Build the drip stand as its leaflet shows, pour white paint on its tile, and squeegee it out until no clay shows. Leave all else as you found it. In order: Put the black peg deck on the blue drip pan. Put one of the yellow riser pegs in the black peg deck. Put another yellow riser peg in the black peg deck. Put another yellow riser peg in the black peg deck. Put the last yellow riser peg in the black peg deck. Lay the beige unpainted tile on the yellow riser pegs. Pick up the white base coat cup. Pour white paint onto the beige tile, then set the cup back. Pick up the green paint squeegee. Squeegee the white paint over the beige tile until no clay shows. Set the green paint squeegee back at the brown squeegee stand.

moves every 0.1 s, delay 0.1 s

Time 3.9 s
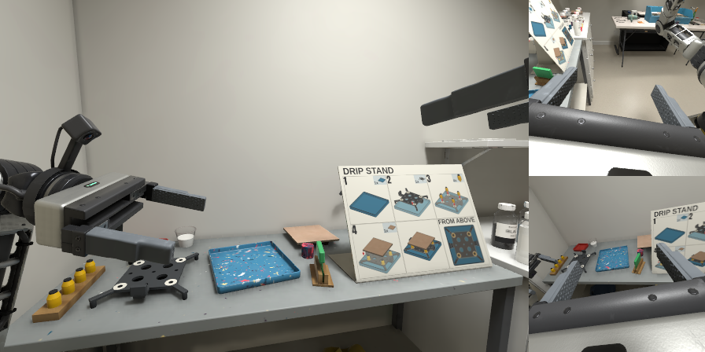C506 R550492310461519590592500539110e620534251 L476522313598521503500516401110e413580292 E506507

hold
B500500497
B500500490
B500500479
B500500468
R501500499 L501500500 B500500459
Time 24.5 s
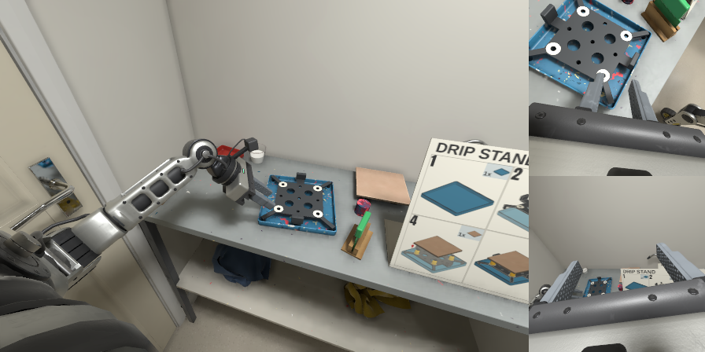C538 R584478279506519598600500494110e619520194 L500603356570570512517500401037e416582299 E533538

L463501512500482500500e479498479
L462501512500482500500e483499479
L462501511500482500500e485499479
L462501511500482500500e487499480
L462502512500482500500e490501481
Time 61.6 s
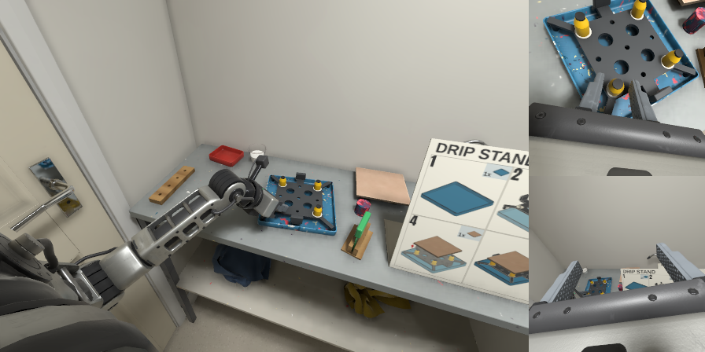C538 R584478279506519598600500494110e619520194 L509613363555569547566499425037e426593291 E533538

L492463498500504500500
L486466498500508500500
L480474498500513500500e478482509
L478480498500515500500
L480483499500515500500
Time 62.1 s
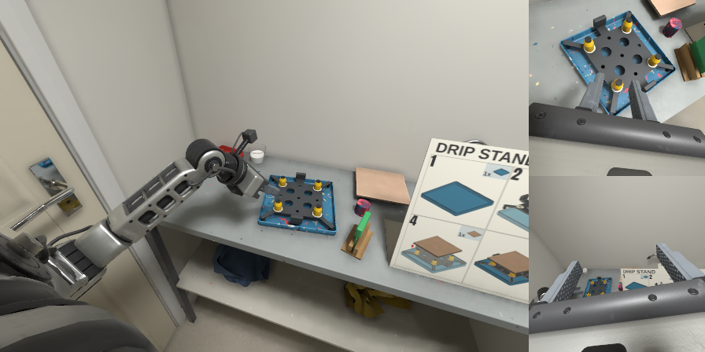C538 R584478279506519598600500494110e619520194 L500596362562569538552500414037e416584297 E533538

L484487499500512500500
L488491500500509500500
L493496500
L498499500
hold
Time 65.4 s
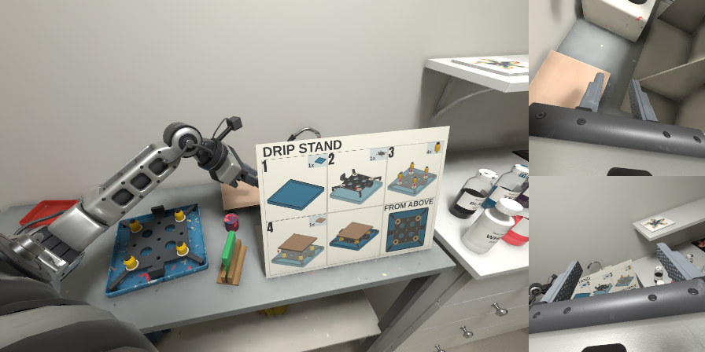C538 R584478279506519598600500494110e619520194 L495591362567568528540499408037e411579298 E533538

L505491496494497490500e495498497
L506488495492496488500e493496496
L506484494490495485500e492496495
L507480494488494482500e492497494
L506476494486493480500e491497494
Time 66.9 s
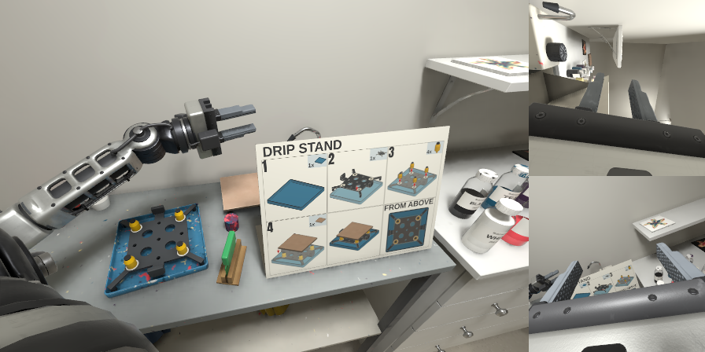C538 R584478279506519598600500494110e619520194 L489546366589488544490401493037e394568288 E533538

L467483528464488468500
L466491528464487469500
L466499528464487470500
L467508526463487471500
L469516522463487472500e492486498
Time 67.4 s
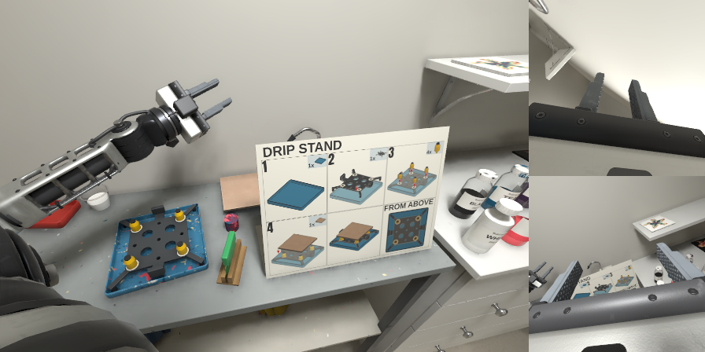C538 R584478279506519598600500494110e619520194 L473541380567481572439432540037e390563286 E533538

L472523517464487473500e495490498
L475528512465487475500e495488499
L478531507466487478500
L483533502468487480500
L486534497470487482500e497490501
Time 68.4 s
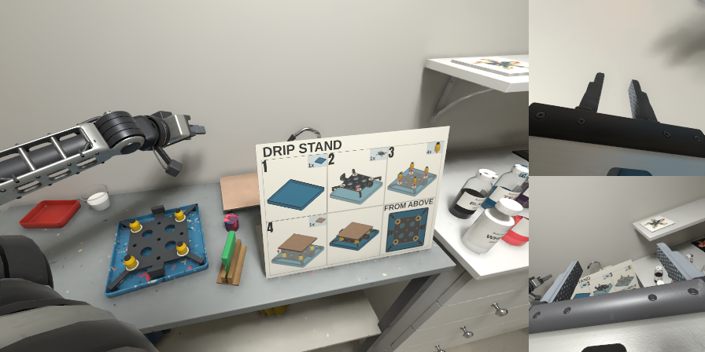C538 R584478279506519598600500494110e619520194 L452572383531549581411545507037e385549286 E533538

L499517487485494494500e500494502
L499513489488495496500e500495502
L499510492491496498500e500497502
L500505495495498498500e500498501
hold
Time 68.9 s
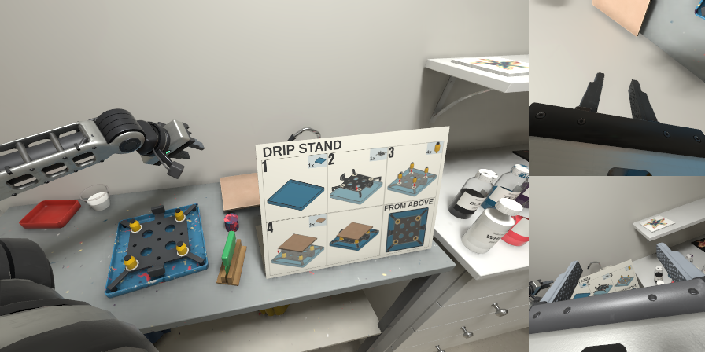C538 R584478279506519598600500494110e619520194 L451580377529564571416552487037e385547286 E533538

hold
hold
L502504502498503496527e500505498
L503508503497505492500e501511496
L504511504496507488500
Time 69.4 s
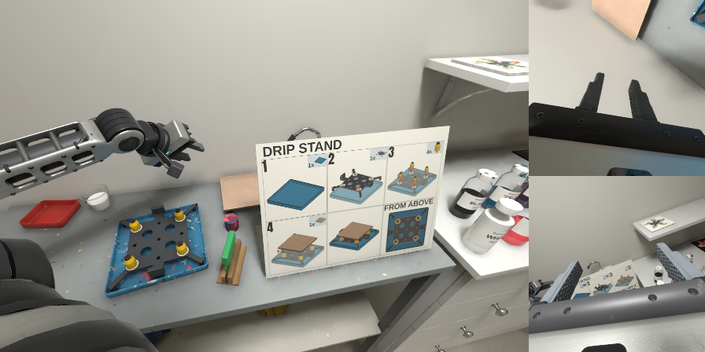C538 R584478279506519598600500494110e619520194 L452581377532565569417554487039e385548286 E533538

L505512504496509486500
L505513504496510485500
L505512504496510484500
L505511505495510484500
L504511505495510484500
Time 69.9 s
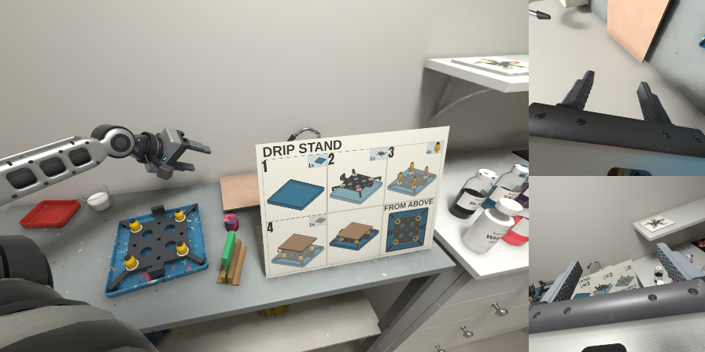C538 R584478279506519598600500494110e619520194 L455588379559558557432574495064e386551286 E533538

L505511504496510484500
L505511503496510484500
L505511503496510484500
L505511503496510485500
L505511503495510485500
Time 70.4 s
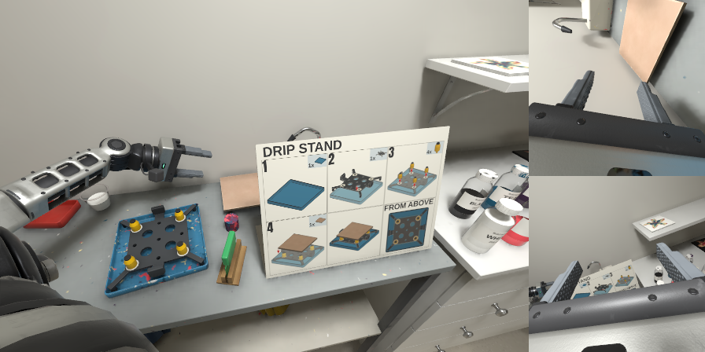C538 R584478279506519598600500494110e619520194 L457595381585538537460592498064e396567292 E533538

L504510503495510485500
L503508503497508488500
L502505502498505491500
L501503501498503495500
hold
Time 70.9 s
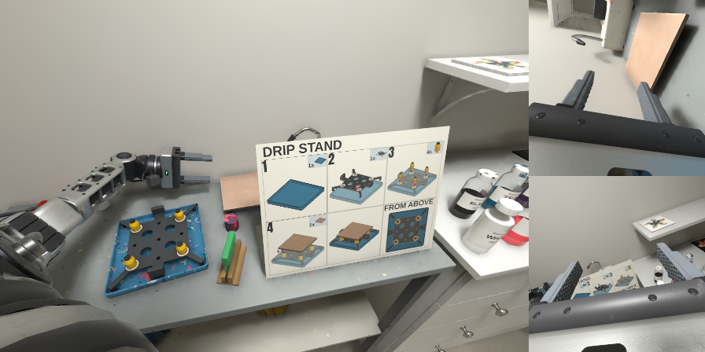C538 R584478279506519598600500494110e619520194 L459598383595520523480598496064e406573299 E533538

hold
hold
hold
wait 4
L501511499
L502522499
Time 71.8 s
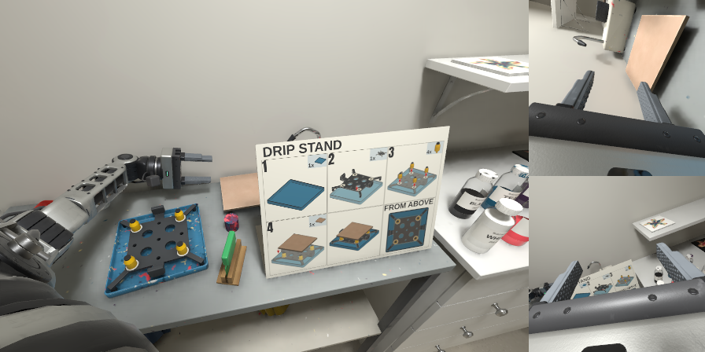C538 R584478279506519598600500494110e619520194 L459599383596519521481598496064e408574300 E533538

L506526500
L510524501
L514517502
L516510503
L516505504
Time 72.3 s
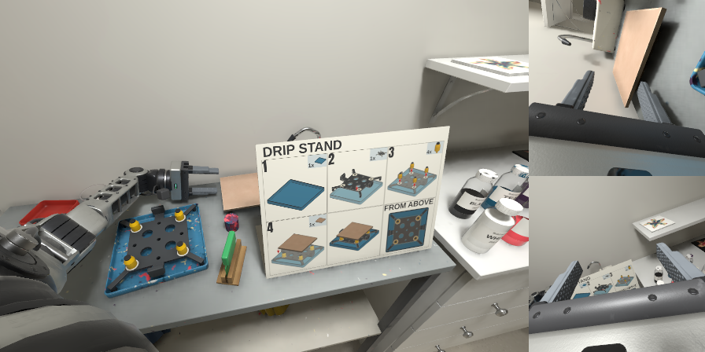C538 R584478279506519598600500494110e619520194 L464611383596519521482598496064e416578303 E533538

L515504503
L509502502
hold
hold
L500500500500499500460
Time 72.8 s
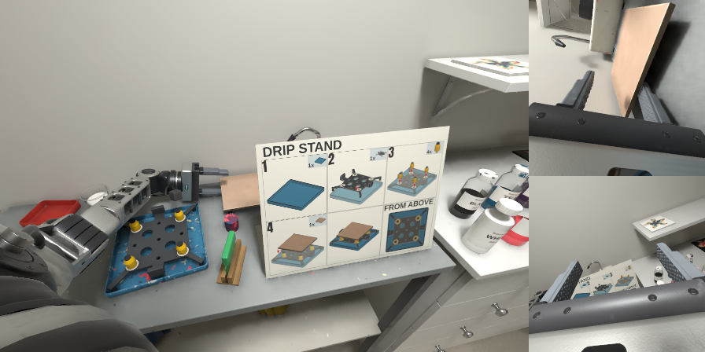C538 R584478279506519598600500494110e619520194 L469612384596519521481598496064e418579304 E533538

L500499500501499500460
L500499500500500500460
L500499500500500500471
L500500500
hold
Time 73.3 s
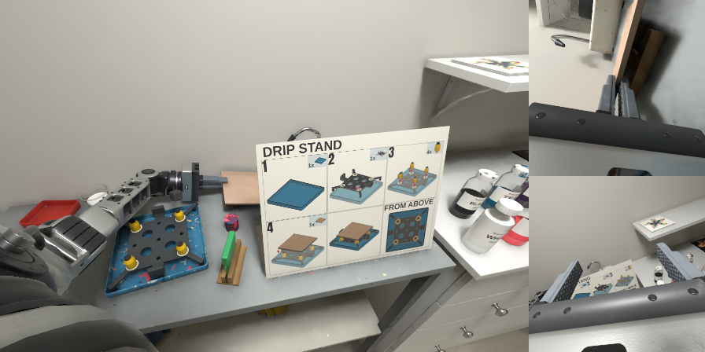C538 R584478279506519598600500494110e619520194 L469612384596520522481598496007e417580303 E533538

L500497500
L500490500
L500484500
L500482500
L500483500
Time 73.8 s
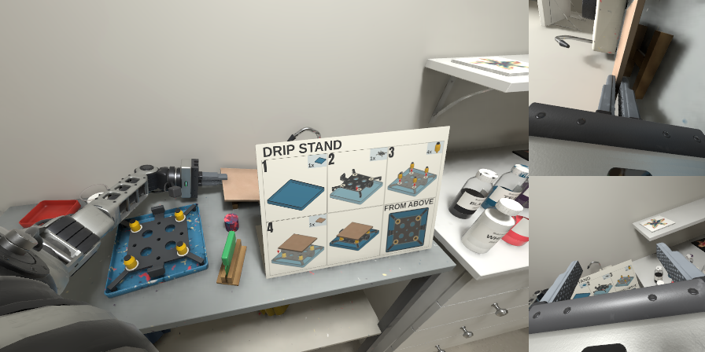C538 R584478279506519598600500494110e619520194 L469607384595520522480598496007e415578302 E533538

L500489500
L500496499500501498500
hold
hold
L500491496500502497500
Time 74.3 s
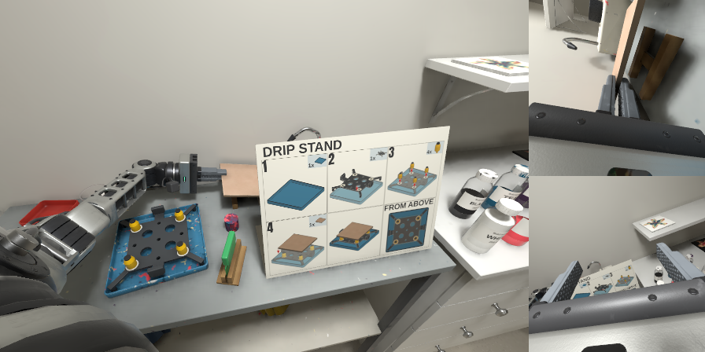C538 R584478279506519598600500494110e619520194 L469605384596519521481598496007e414578302 E533538

L501481490500506494500
L501472486501509492500e494493501
L502468484502510492500e494493502
L502473485501509493500
L501481489500507494500
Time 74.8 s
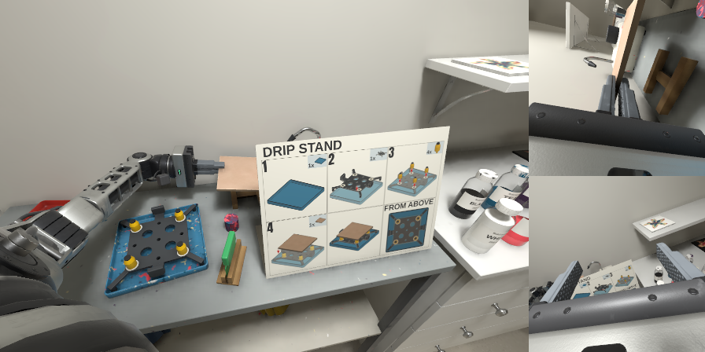C538 R584478279506519598600500494110e619520194 L470592377599508507492600499007e411576302 E533538

L500489495500504496500
hold
hold
hold
B497500505
B487500518
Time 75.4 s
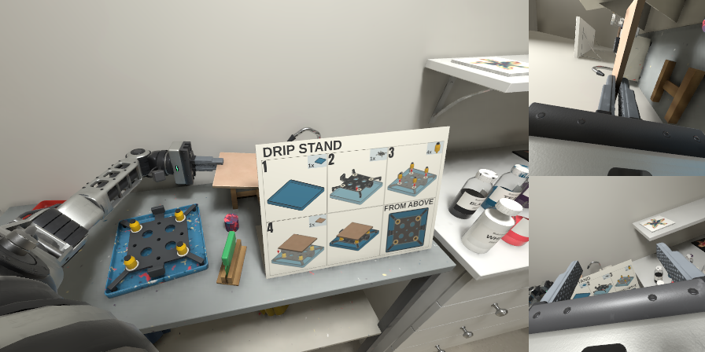C538 R584478279506519598600500494110e619520194 L470589376600505503495600500007e412575303 E533538

L499499499 B474499535
L497498498 B462498550
R497499498 L497498498 B456498559
B454498562
B457498558
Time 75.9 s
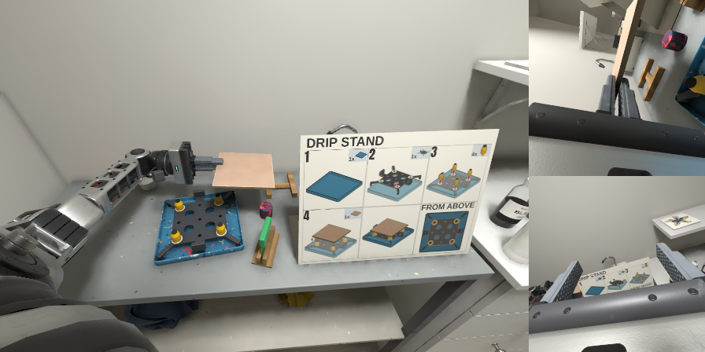C538 R584478279506519598600500494110e619520194 L470589376600505503495600500007e412575303 E533538

B465498548
B477499532
R503501501 B490499514
R503501501 L504500501
hold
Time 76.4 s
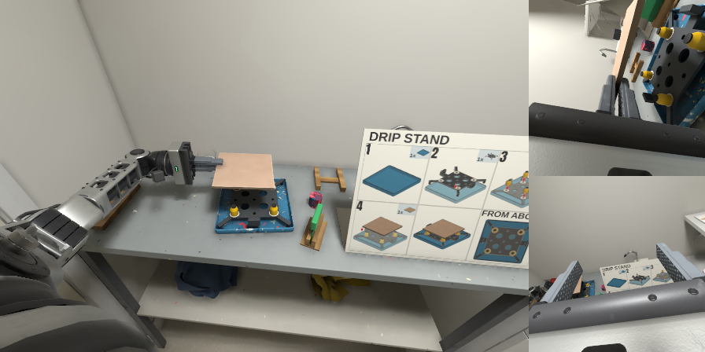C538 R584478279507519598600499493110e619520194 L470589376600505503495600500007e412575303 E533538

L501499500
hold
hold
hold
L505509500
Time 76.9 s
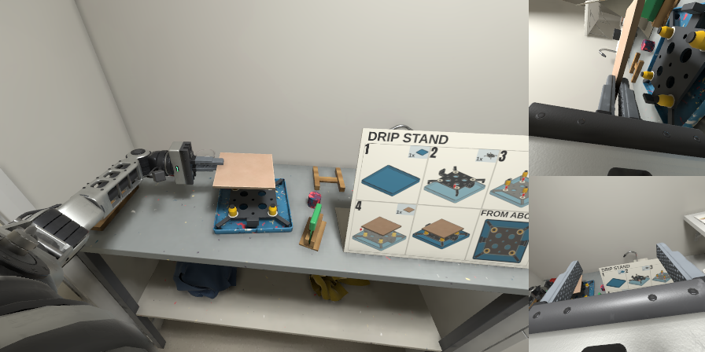C538 R584478279506519598600500494110e619520194 L470589376600505503495600500007e412575303 E533538

L510519499
L511525499
L508526500
L505524500500499499500
L502520500
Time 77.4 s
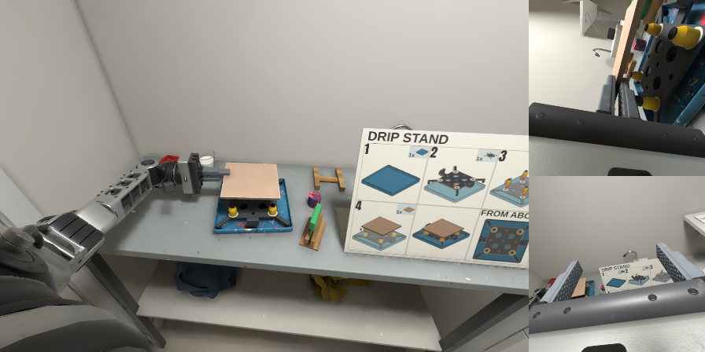C538 R584478279506519598600500494110e619520194 L474599376600505503495600500007e417579304 E533538

L501511499
hold
hold
hold
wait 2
L500499501
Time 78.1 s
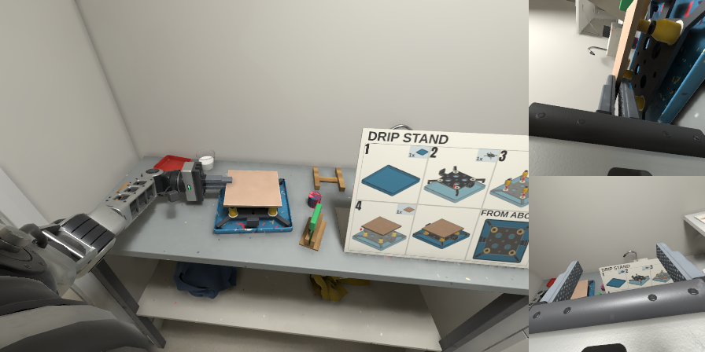C538 R584478279506519598600500494110e619520194 L475605376600505504495600500007e420580305 E533538

hold
hold
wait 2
L500501499
L500504498
L500505498
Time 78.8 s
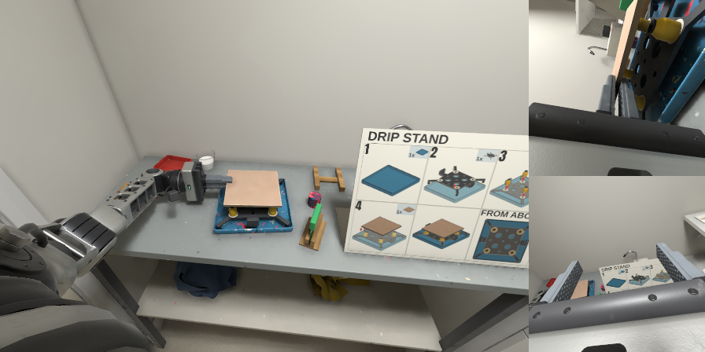C538 R584478279506519598600500494110e619520194 L474606376600505504495600500007e421580305 E533538

L500504498
L500504498
L500504498
hold
hold
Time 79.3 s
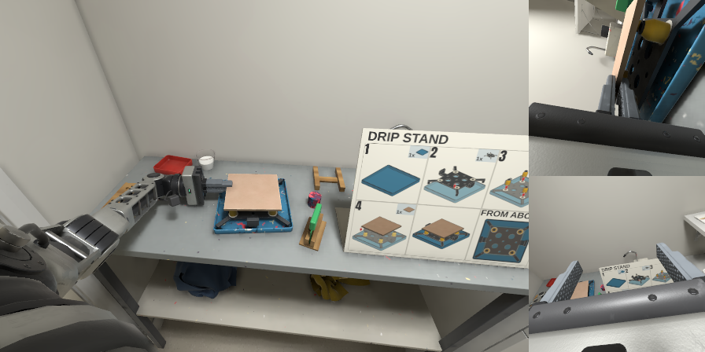C538 R584478279506519598600500494110e619520194 L474608375600504504496600500007e422581305 E533538

hold
L500500500500500501523
hold
hold
hold
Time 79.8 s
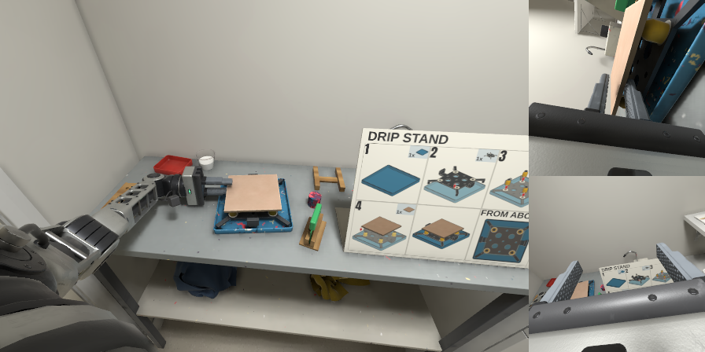C538 R584478279506519598600500494110e619520194 L475608375600505504495600500030e422581305 E533538

L495501500
L484500499
L476498499
L473494499
L478485499
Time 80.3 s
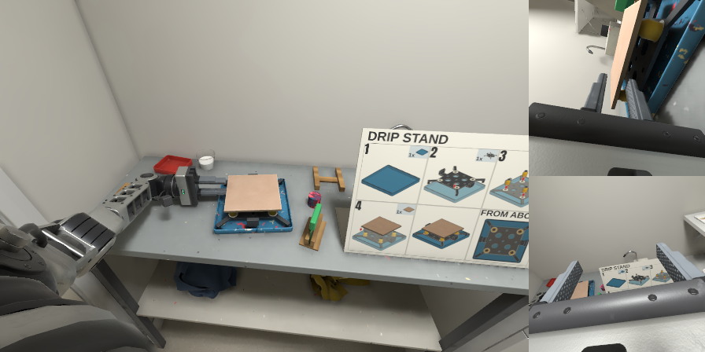C538 R584478279506519598600500494110e619520194 L468608375600505504495600500030e420580305 E533538

L491471499500498502500
L504461498500496503500e467492478
L514461497499492504500e465490475
L520465496499489505500
L520470495499489505500
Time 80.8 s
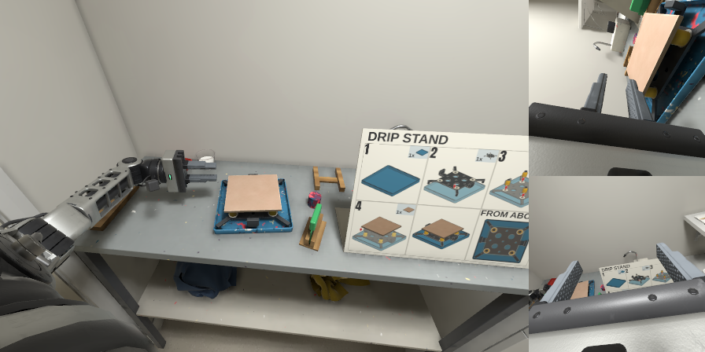C538 R584478279506519598600500494110e619520194 L467591374598511513489599498030e403574294 E533538

L517475496499490504500
L511485497500493503500
L505494499
hold
L500500500
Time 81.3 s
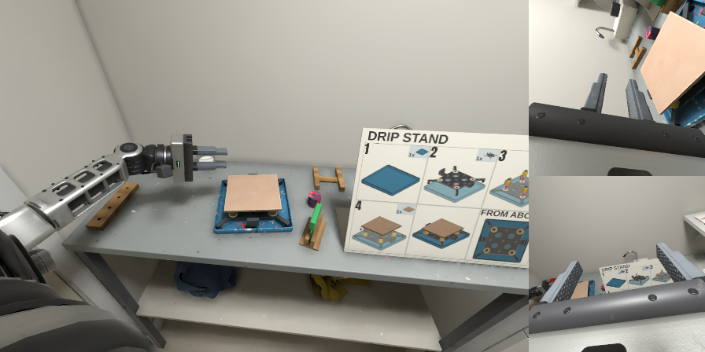C538 R584478279506519598600500494110e619520194 L473582372595517526483599496030e397570290 E533538

hold
L500500500
L499502501501500501500
L498504503502499502500
L497506506503498504500
L495508508504497506500
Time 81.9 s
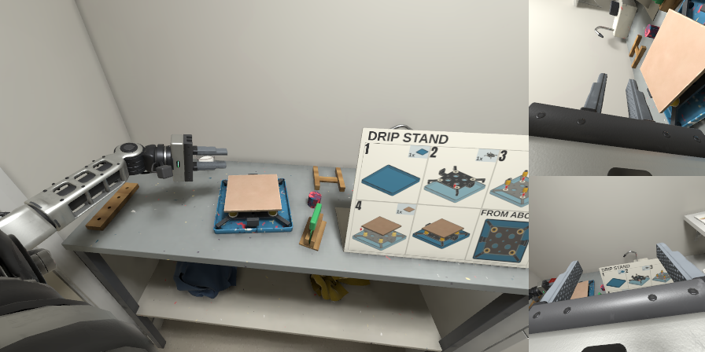C538 R584478279506519598600500494110e619520194 L473583373595518526482598497030e397571290 E533538

L493509510506496508500
L491511512508495509500e501502499
L490512515509495511500e503504499
L488513517510494512500e502502500
L485514519511493514500
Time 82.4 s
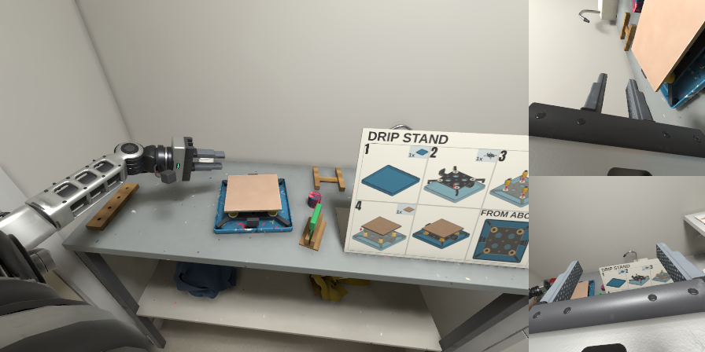C538 R584478279506519598600500494110e619520194 L468589380588530538465593509030e398571290 E533538

L481515520513493516500e500501500
L478512522514493517500e502503500
L476510524516493518500e502502500
L474508525517493520500e501501501
L472506525518493521500e501501501
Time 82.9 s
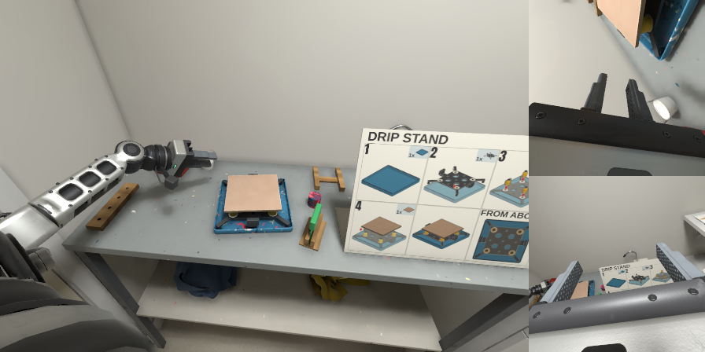C538 R584478279506519598600500494110e619520194 L457596392570542558436572525030e399572291 E533538

L470501526519493523500e501501501
L468497526520493524500e501501501
L468493525521494525500e501501500
L468490523522495527500e501501500
L469486521523495528500e501501500
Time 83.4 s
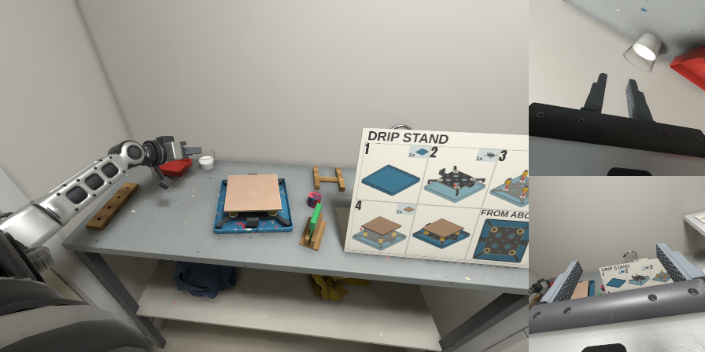C538 R584478279506519598600500494110e619520194 L440594406543540581410524536030e399572291 E533538

L471481519523496529500e502502500
L474477517523497530500e503503501
L478475514523498531500e503503501
L483473511522499532500e503503501
L488472508522500532500e504504501
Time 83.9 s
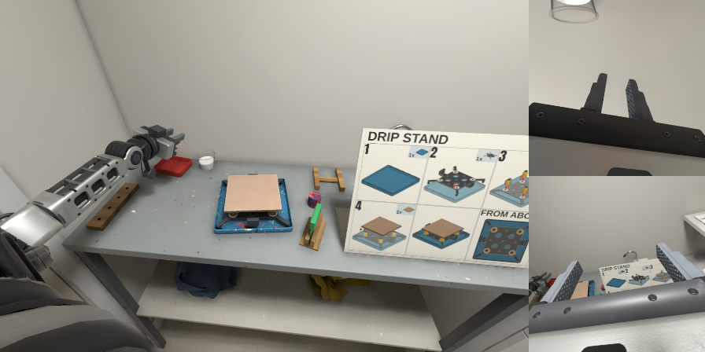C538 R584478279506519598600500494110e619520194 L426583415521518596414457527030e400573292 E533538

L493473506522501533500e504504501
L498475503521502534500
L503477500520503534500
L507480498519504535500
L511485497517505535500
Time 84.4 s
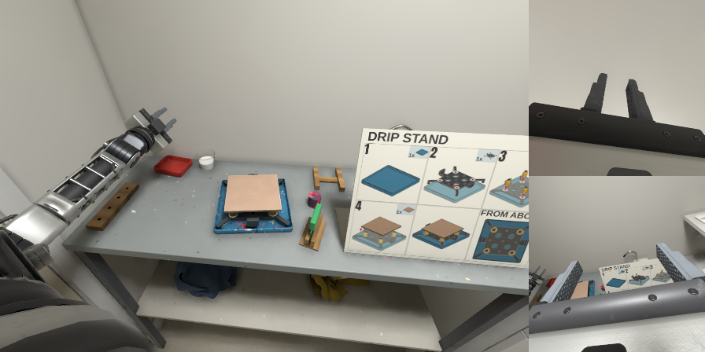C538 R584478279506519598600500494110e619520194 L424570417521494598453412505030e401574292 E533538

L514490496516505534500e503502501
L516496494515506534500e504505501
L518502494513507534500e503504501
L518507494511507534500e502502501
L516511493510507533500e502501501
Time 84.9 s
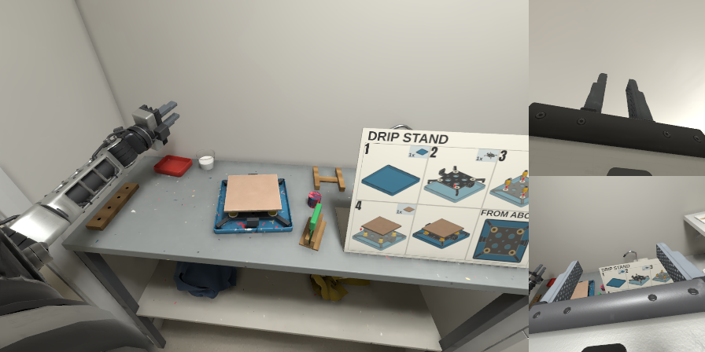C538 R584478279506519598600500494110e619520194 L433566414541486590522405476030e403575293 E533538

L514516493508507532500e502501501
L512520494507507531500e502501501
L510522494506507529500e502501501
L507524494504507528500e502501501
L504525494503507527500e502501501
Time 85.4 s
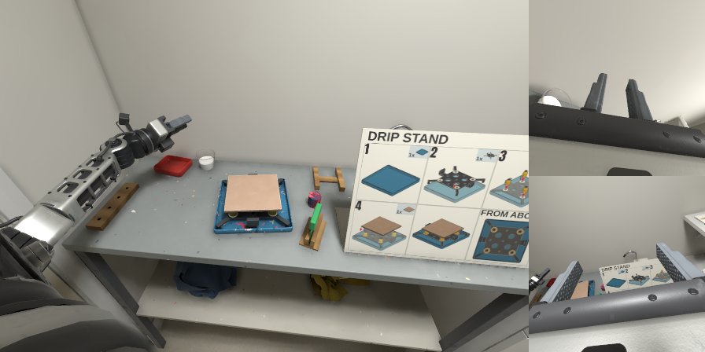C538 R584478279506519598600500494110e619520194 L440576411557503582565437458030e404576294 E533538

L502526494502507525500e501501502
L499526495501506523500e501500501
L497525495500505522500e501500501
L495523495500505520500e501500501
L494521496500505518500e501500501
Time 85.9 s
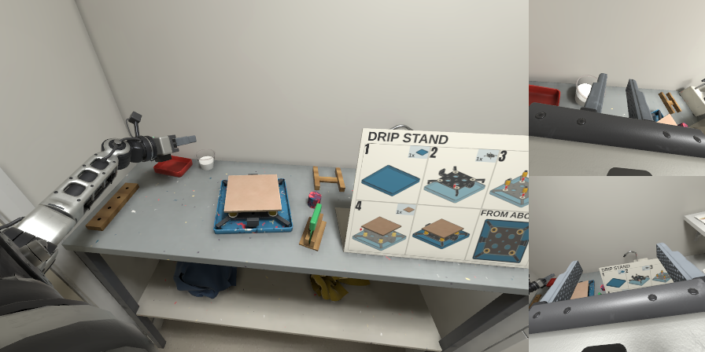C538 R584478279506519598600500494110e619520194 L440590408559528576581472448030e405576294 E533538

L493519497499504516500e501500501
L494517497499503514500e501500501
L494514497499503512500
L494512497499502510500e500500500
L495510497499502507500e501502500
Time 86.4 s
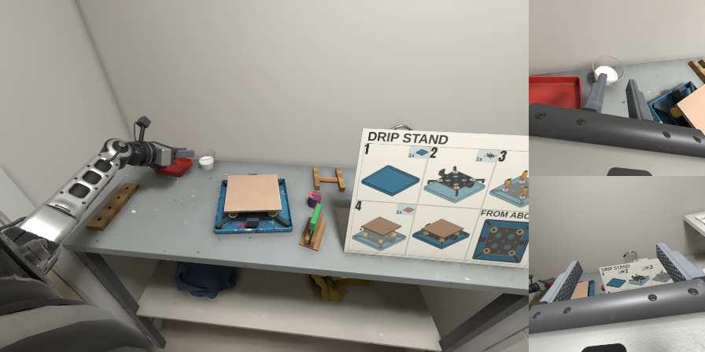C538 R584478279506519598600500494110e619520194 L436599406554544572582494442030e405576295 E533538

L497507498499501505500e501502500
L497503499
L499501500500500501500
hold
hold
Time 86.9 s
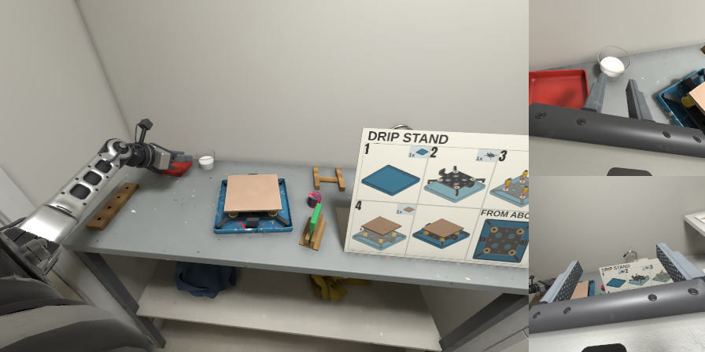C538 R584478279506519598600500494110e619520194 L435602405552548570581498441030e405576294 E533538

L504501507498499502540
L508503514496498504540
L511505520494496505540
L513506523493495505522
L511504520494496505500
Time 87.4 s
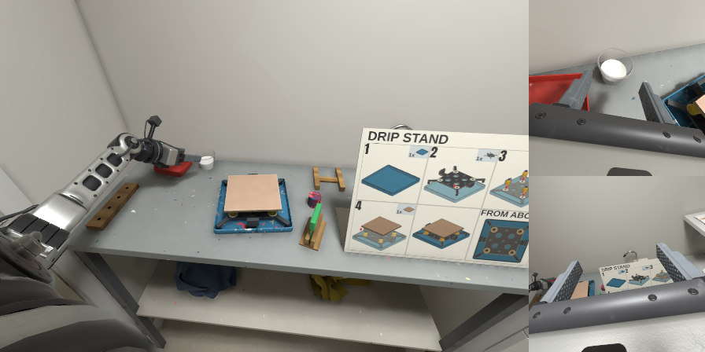C538 R584478279506519598600500494110e619520194 L438603411547555569583499444078e408573301 E533538

L508502514495497504500
L504501507
hold
L500501500
hold
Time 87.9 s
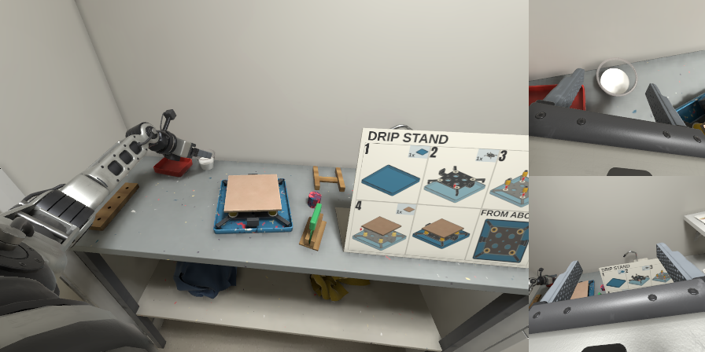C538 R584478279506519598600500494110e619520194 L441604417541562567585500448091e414570309 E533538

L501502501
L502512502
L504523504500500500497
L506527507
L507526510500499500497
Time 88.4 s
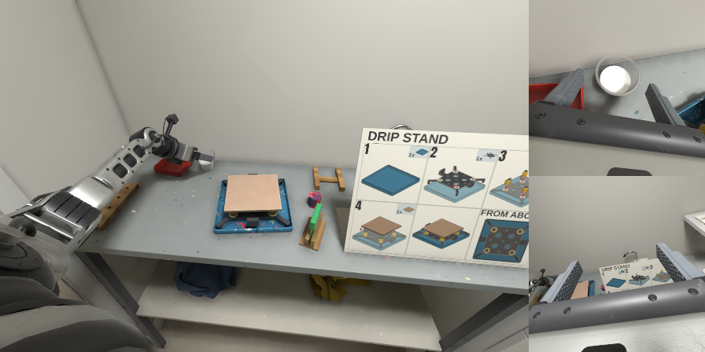C538 R584478279506519598600500494110e619520194 L442609418541562567585500448088e416572310 E533538

L508521513
L508515513500500500497
L505508508
L501502502500500501497
hold
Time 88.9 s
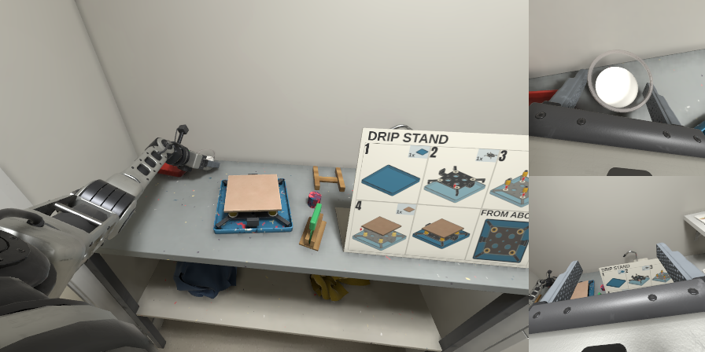C538 R584478279506519598600500494110e619520194 L446620424541562567585500448079e428571316 E533538

L499500500500499500497
hold
L501500500500500500497
hold
L500500500500500500497
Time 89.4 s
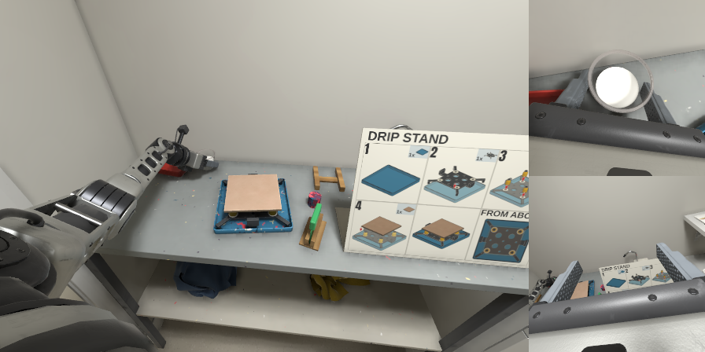C538 R584478279506519598600500494110e619520194 L446619424540562567586500448073e428571316 E533538

hold
L500500500500500500497
hold
L500500500500500500497
hold
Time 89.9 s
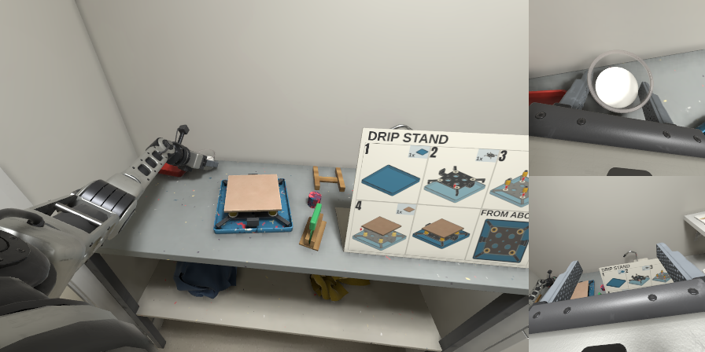C538 R584478279506519598600500494110e619520194 L446619424540562567586500449067e428571316 E533538

L500500500500500500497
hold
L500500500500500500497
hold
L500500500500500500497
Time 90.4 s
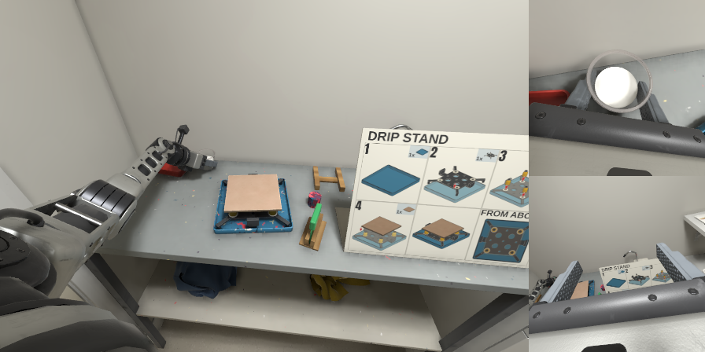C538 R584478279506519598600500494110e619520194 L446619424540562567586500449059e428571316 E533538

hold
L500499500500500500497
L500493500
L500485500500500500497
L499482500
L499484500
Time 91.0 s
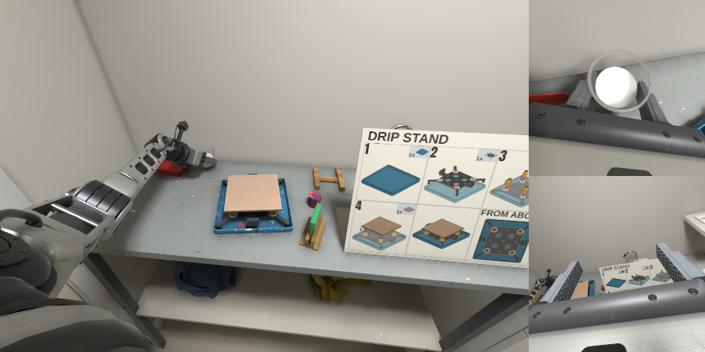C538 R584478279506519598600500494110e619520194 L446615424540562567586500449058e426571316 E533538

L500491500
L500497500
L500499500501500500497
hold
hold
